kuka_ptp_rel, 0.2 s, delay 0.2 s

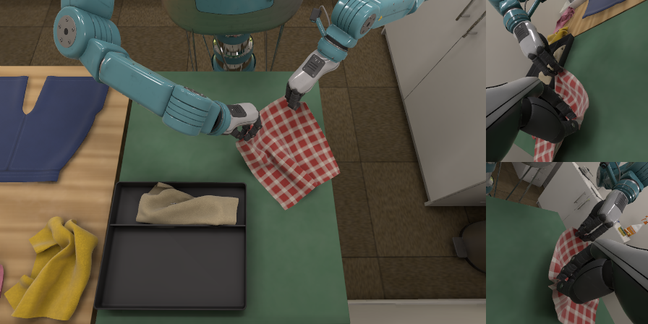R joints 60 17 -59 79 85 -79 -68, 466 -14 95, 5 5 -100, -42 91 2, 0, tips 16 45 122, 22 55 125, 4 53 124. L joints 27 45 -41 131 44 -70 8, 381 132 97, 0 0 -100, -64 77 0, 0, tips 16 -42 123, 20 -56 126, 4 -53 124. Torso joints 289. Base. Camera 782 -47 699, -38 4 -93, 10 100 1

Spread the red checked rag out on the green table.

R: PTP_REL {A1 1.22, A2 2.68, A3 0.17, A4 4.86, A5 -0.04, A6 0.80, A7 7.18}
L: PTP_REL {A1 3.49, A2 -1.13, A3 0.73, A4 -0.02, A5 2.19, A6 -3.20, A7 1.07}
